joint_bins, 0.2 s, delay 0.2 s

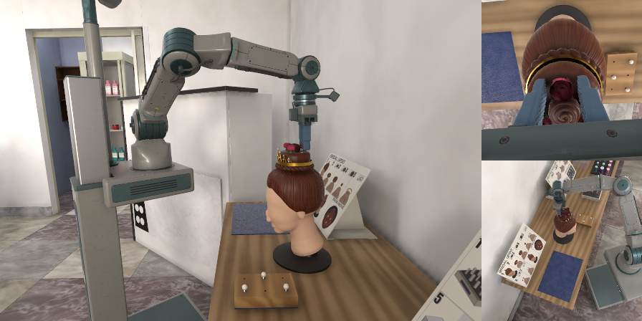R joints 97 58 77 87 123 -79 -162, 384 -464 1078, 2 -1 -100, -57 -82 -1, 34. Torso joints 594. Camera -260 -1018 1183, 58 80 -18, 81 -59 -2

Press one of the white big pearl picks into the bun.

130 124 132 126 132 123 126 79 128
